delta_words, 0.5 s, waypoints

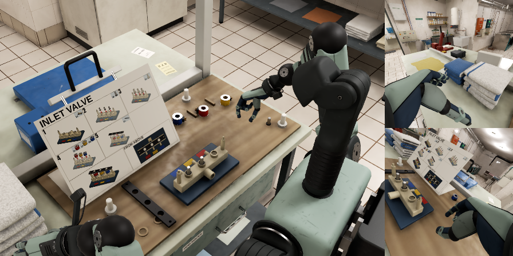R 180 918 1044, -19 92 -33, -89 -2 45, 16, tips 12 19 105, 13 60 105, 6 36 62, -8 34 55. L -321 784 493, -32 71 62, 89 0 46, 81, tips 13 10 103, 18 -89 104, 3 -90 105, -11 -90 102. Camera 1060, 0 68 73, 100 0 0

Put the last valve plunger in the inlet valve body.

R right 123 down 58 away 116 tipaway 5 cw 28 tipright 6 open 1t500499500m500500500r500500500 L away 1 tipaway 0
